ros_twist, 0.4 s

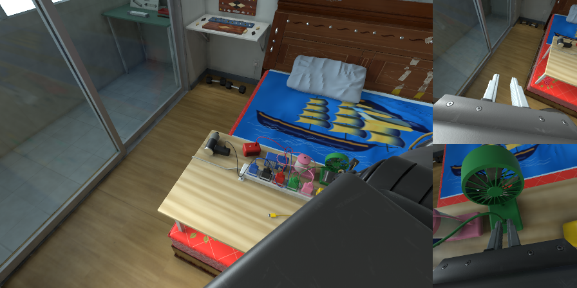R 234 -754 813, 33 -54 -78, -85 -53 0, 11. L 573 327 1147, 65 -44 -62, -66 -72 -19, 25. Base. Head -35 48. Camera 115 -45 1602, 55 -38 -74, -57 -82 0

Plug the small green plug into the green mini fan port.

right_twist: {linear: {x: 0.001, y: 0.001, z: -0.024}, angular: {x: 0.00, y: 0.00, z: 0.00}}
right_gripper: {position: 0.000}
left_twist: {linear: {x: 0.000, y: 0.000, z: 0.000}, angular: {x: 0.00, y: 0.00, z: 0.00}}
left_gripper: {position: 0.025}
cmd_vel: {linear: {x: 0.000, y: 0.000}, angular: {z: 0.000}}
head: {pan: 0.00, tilt: 0.00}
